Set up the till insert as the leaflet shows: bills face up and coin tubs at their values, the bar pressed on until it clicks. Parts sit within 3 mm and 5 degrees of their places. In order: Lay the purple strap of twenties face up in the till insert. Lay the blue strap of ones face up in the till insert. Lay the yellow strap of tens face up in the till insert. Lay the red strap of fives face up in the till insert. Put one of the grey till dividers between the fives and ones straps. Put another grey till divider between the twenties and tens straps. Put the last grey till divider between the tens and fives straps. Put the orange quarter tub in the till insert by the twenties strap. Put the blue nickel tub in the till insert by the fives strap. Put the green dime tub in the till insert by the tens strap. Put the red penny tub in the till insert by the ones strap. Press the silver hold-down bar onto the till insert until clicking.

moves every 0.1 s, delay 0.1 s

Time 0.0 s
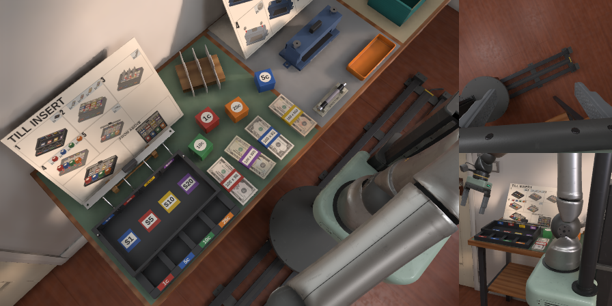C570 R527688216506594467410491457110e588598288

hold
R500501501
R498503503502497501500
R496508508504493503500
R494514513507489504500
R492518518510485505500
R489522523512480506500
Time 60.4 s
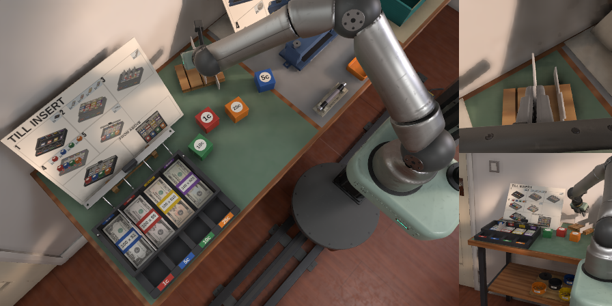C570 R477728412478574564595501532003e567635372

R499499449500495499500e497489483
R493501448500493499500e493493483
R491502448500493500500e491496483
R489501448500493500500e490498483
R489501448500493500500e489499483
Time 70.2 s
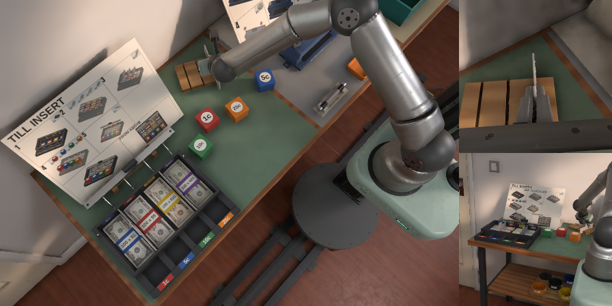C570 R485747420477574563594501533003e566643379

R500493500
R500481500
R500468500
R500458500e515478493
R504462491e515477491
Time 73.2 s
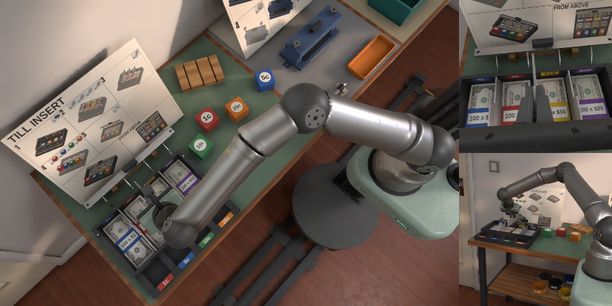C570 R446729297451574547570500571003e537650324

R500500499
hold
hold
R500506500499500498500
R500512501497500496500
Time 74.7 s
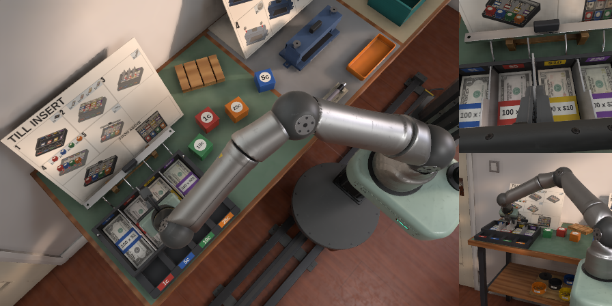C570 R446741297454577545570500571003e534656323

R501516499e496509497
R500514500501500501500e497508498
R500510500
R500507500
hold
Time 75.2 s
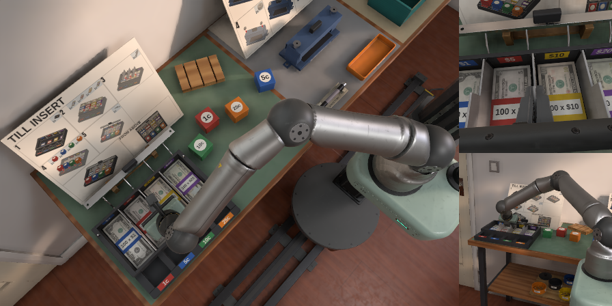C570 R446747297452574547570500571003e533660322

hold
hold
R500500500500500500516
hold
hold
hold
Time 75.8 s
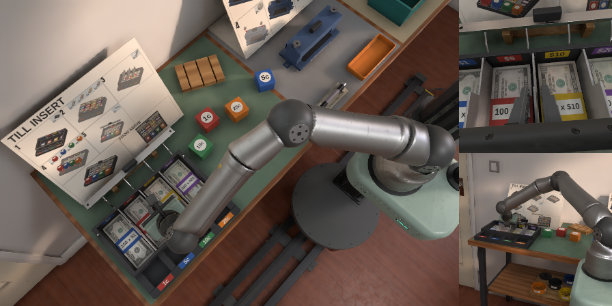C570 R446748297452574547570500571019e533660322

R500493500
R500481500
R503470504
R508464510e512475513
R516471521500501500500e515472521
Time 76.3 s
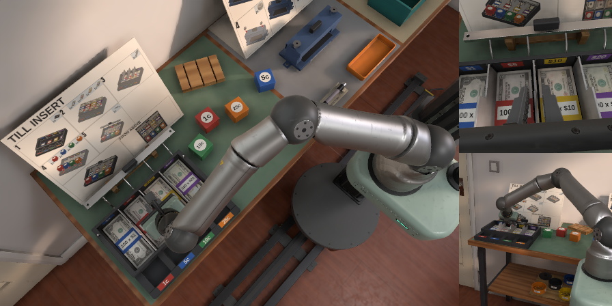C570 R447738298452574547570500571019e536652325

R525486533500502500500e517472527
R530497540500502500503e519474529
R532500541499502499500e520476528
R532500541499503499507e521477526
R531500542500503499500e522479524
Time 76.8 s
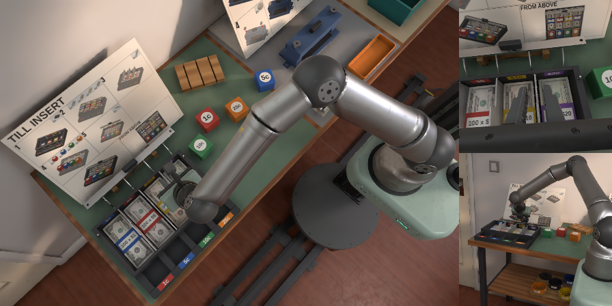C570 R461732317454575548572500569027e547637340

R531501542500502499506e523480523
R532501541499502499500e525481521
R532500541499503499506e526482519
R532500542500503499500e526483518
R531500542500502499506e526483516
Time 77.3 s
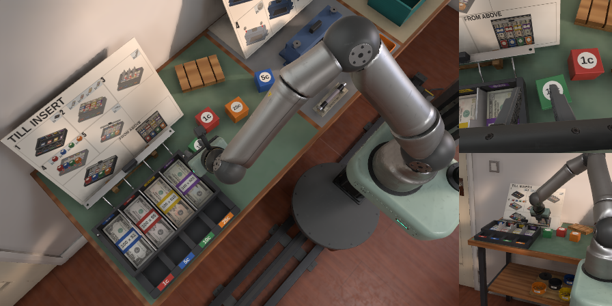C570 R479732340456575549575500566039e561627351

R531501541500502499500e526484514
R532501541499503500506e526485513
R532501542e527486512
R531502541500502499506e526489511
R530504539500502499500e523492510
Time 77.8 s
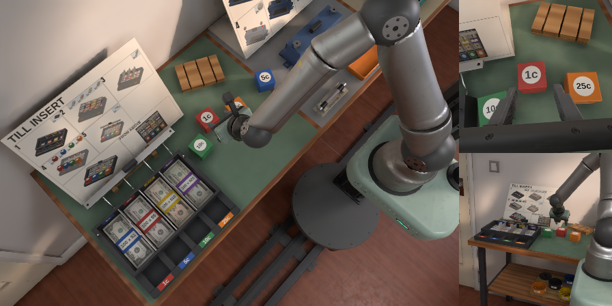C570 R497733363459576550578501563057e576619358

R526507533500502499512e517495511
R519511524
R510510513
R503505505
hold
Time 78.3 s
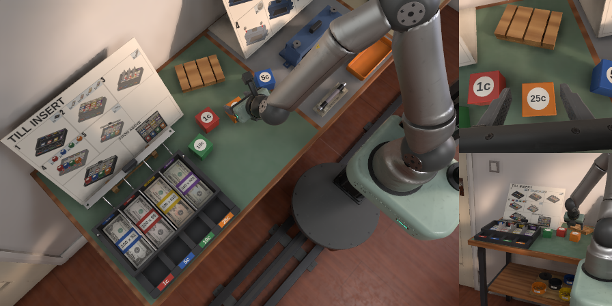C570 R507737376461576551579500561069e580619362

hold
hold
R500507501500501500500
R499514502500503500500
R498520502
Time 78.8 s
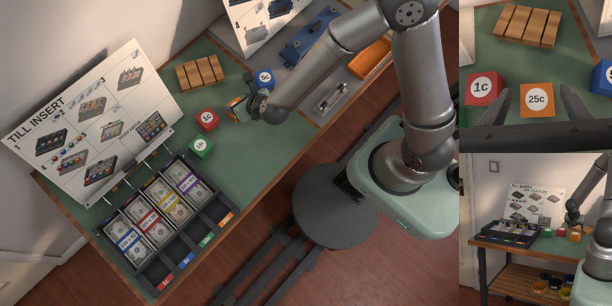C570 R507739377461576552580500560069e578621364

R498521501
R499518501
R500512501
R500506500
hold
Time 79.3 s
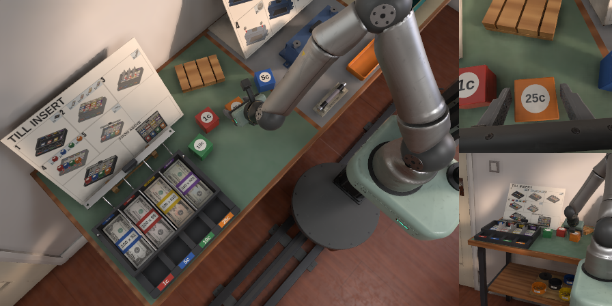C570 R506748377462576552581500559069e573627368

hold
R500500499500500501460
R500500499500500501460
R500500500500500500460
R500500500500500500490
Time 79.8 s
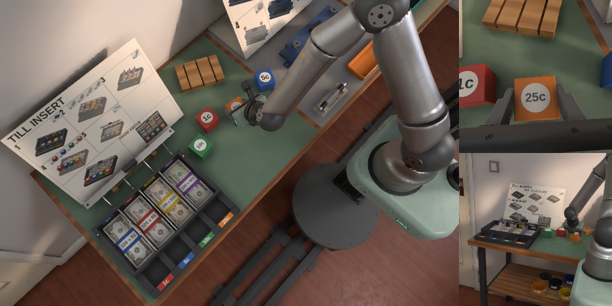C570 R506748377462576552581500559057e573627368

R500498500500500500490
R500487500500500500490e509491497
R499473500e518481490
R500462500e524473481
R499456497500500500500e526470475
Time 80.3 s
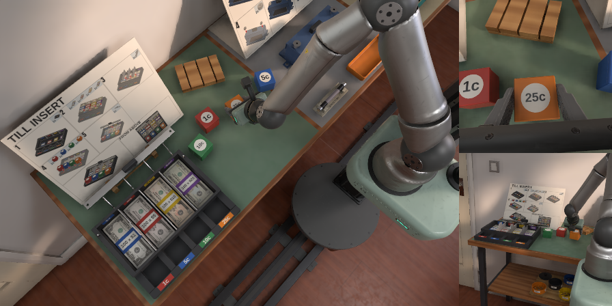C570 R506741377462576552581500559057e579620363

R497463483500499500500
R494476467500498500500
R491489456500497500500
R490496450500497500500
R490501448500498500500e481506489
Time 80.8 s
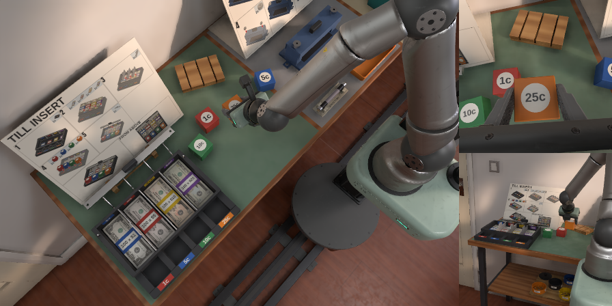C570 R503727362460577550578500562057e581613351

R490501448500497500500e480508490
R490501448500497500500e479508487
R490501448500497500500e478509485
R490501448500497500500e478510484
R490500448500497501500e478510482
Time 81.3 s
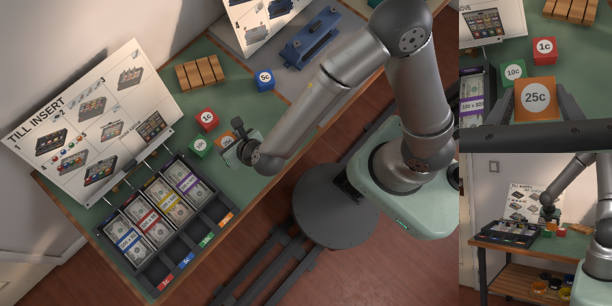C570 R498728333458577549575500566057e569618344

R491500448500497501500e478511481
R490501448500497500500
R490501449500497500500
R491500451500497500500
R494500461500497500500e484512483
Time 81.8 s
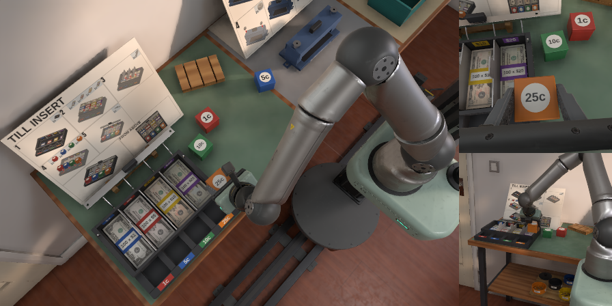C570 R492729305455576546572500570057e557625332

R495500474
R497500487
hold
hold
hold
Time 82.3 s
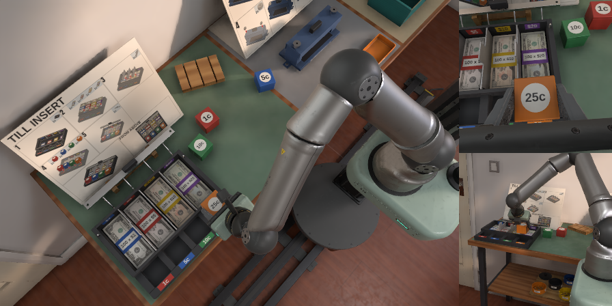C570 R490729295454576545570500571057e554628329

R500510500
R500521501
R500526501
R501525500
R501520500e489514500
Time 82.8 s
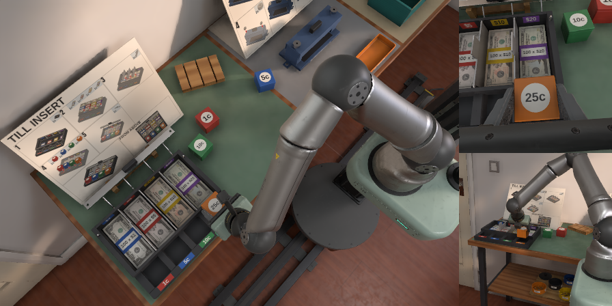C570 R490738295454576545570500571057e548633327

R500516499
R500514500
R500513499
R501508500
hold
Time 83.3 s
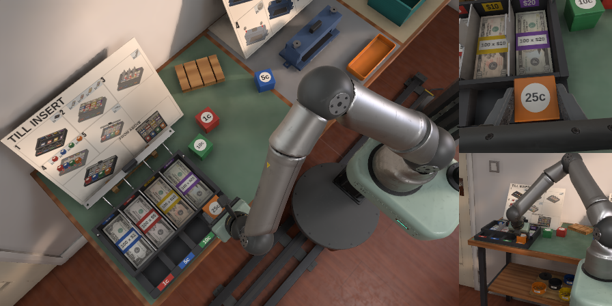C570 R490747295454576545570500571057e544638327

R500499500
hold
hold
hold
R500500500500500500510
R500500500500500500507
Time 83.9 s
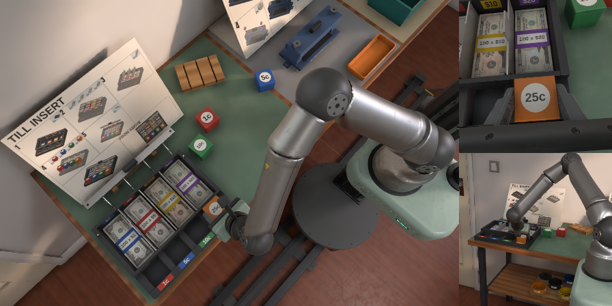C570 R490747295454576545570500571057e544638327

hold
hold
R501493500
R500480500
R502470506e517480509
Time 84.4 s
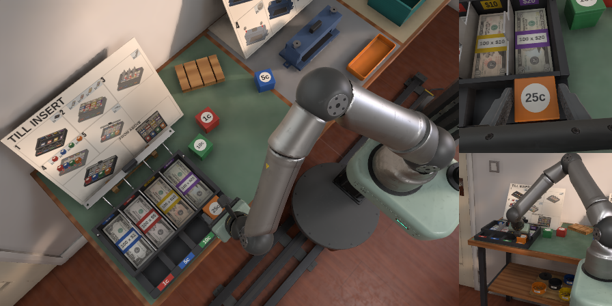C570 R490745295454576545570500571064e547636327

R506466516500502500500e522475514
R511473528500504500500e524475517
R515488540500506500500e522480519
R517498549500508500500e521485521
R518500552500508500500e521486521
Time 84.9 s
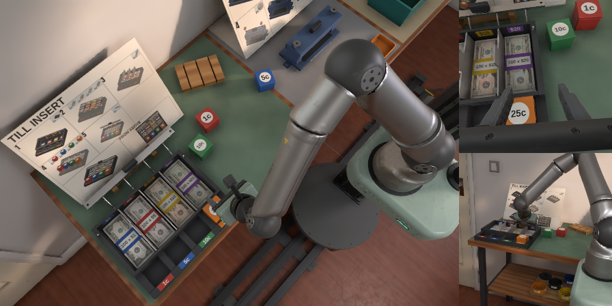C570 R496732310457576548575500566064e559624336

R519500550500507500500e521487519
R519501550500507500500e521488518
R519501550500508499500e521489516
R519500551500508499500e521490515
R519500551500507500500e521491515
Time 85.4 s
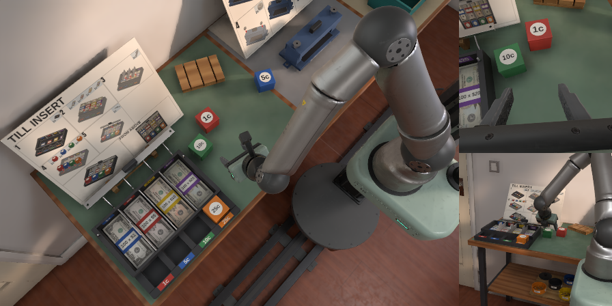C570 R506733337465577554584500555064e571617346

R519500550500507500500e520492514
R518500550500508500503e519493512
R519501550500508500500e518495512
R519500551501507500500e518495512
R519500550501507500500e517496512
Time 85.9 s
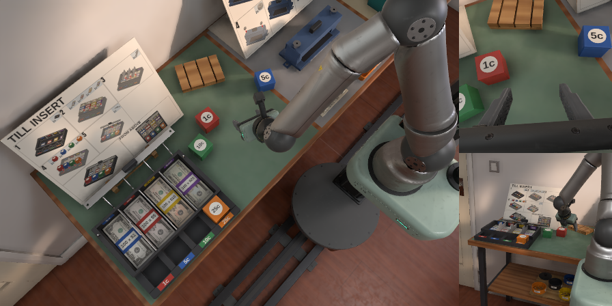C570 R517733365472577558590501543067e581614353

R518500550500508500500e516497512
R519500550500508500500e515498512
R519501550500507500500e513500513
R518504549500506500500e511503515
R515508541500505500503e507506516
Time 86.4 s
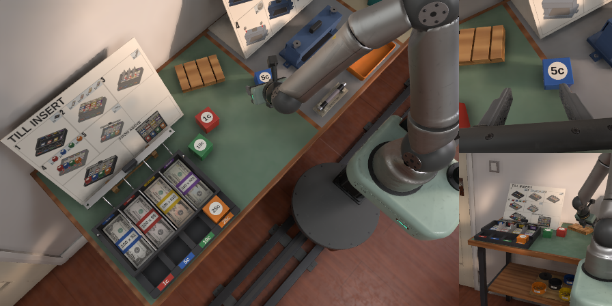C570 R526733390480576561595500531067e588613359

R511511528500503500500e502508515
R506509515
R503504506
hold
R500500500
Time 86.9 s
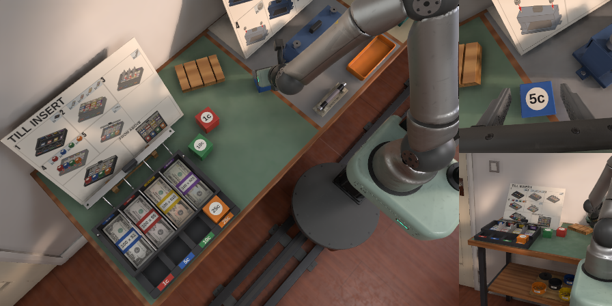C570 R531737404483577562596500526070e590616365

hold
hold
hold
R499506500501498500500
R499513501501497500500
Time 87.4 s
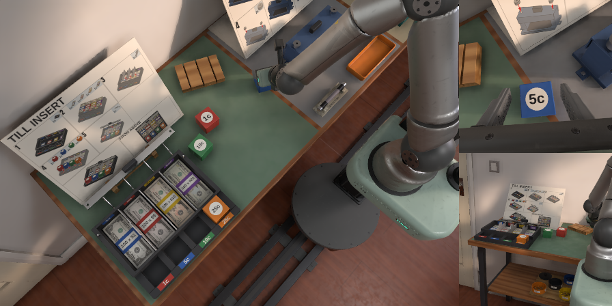C570 R531737404482576562596501527070e590616365

R499519502500498500500
R499522503
R499519502
R500513501
R500506500
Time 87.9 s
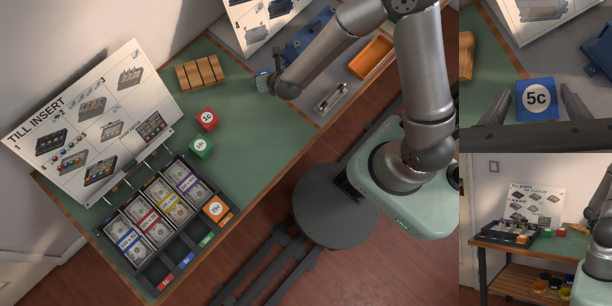C570 R531748405481576562596500529070e584623373

R500502500
hold
R500500500500500500460
R500500500500500500460
R500500500500500500460
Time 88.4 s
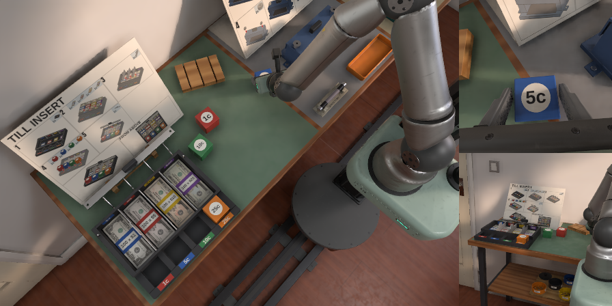C570 R531748405481576562596500529057e584624373

R500500500500500500490
R500498500500500500490e503499501
R500487500500500500490e508491494
R500473500e514481483
R500462499e519473473
R499457497e521472468
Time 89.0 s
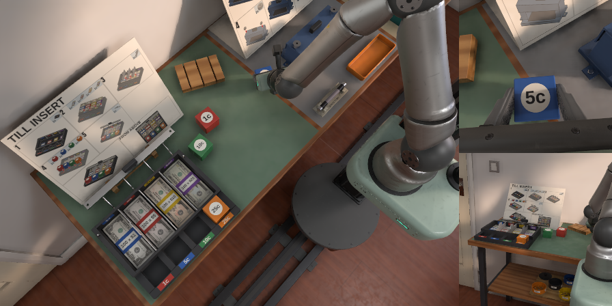C570 R531741405481576562596500529057e589617367

R493463484500498500500e514479468
R485475470500497500500e504487475
R479488460500496499500e494495483
R477497455500495500500e487500489
R477501453500495500500e484503491
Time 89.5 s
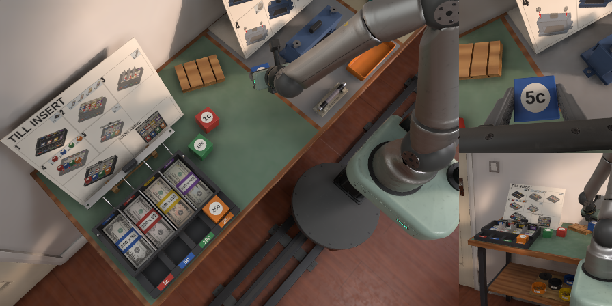C570 R524727391478576561594500534057e591610354

R477501452500495500500e482504492
R477500453500495500500e481505492
R477500453500495500500e480507492
R476500453500495500500e479508492
R476500452500495500500e478509491
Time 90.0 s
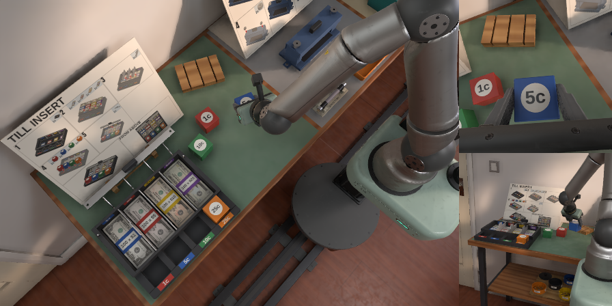C570 R512727367473576559591500542057e582612351

R477500452500495501500e477510490
R477500453500495501500
R477500453500495500500
R476500452500495500500
R476500452500494500500e475515487
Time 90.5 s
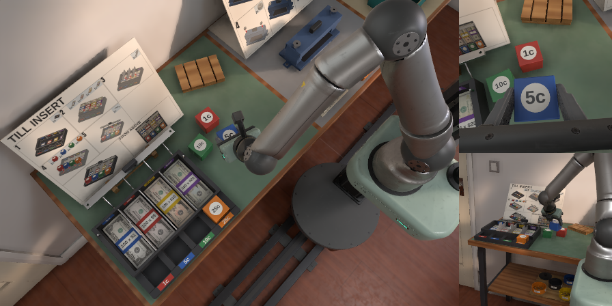C570 R498728339467576556586500551057e566619343

R477500453500494500500e476516487
R477500453500495501500e476516483
R477500452500495501500e477517479
R477500452500495500500e478518478
R477500453500495500500e479518477
